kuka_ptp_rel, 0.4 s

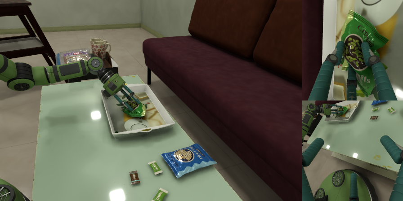R joints 20 27 -15 120 -95 74 -36, 433 -24 216, 16 92 -36, 98 -18 -2, 102. L joints -6 42 38 75 74 -61 99, 451 602 37, 77 -6 -63, -38 -85 -38, 36. Torso joints 360. Camera 757 -147 515, -26 83 -49, 95 31 3

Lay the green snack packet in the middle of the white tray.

R: PTP_REL {A1 0.05, A2 -0.03, A3 -0.06, A4 -0.05, A5 -0.05, A6 0.01, A7 0.02}
L: PTP_REL {A1 0.09, A2 0.01, A3 -0.05, A4 -0.15, A5 0.02, A6 0.00, A7 -0.08}
L: GRIP(35.2)
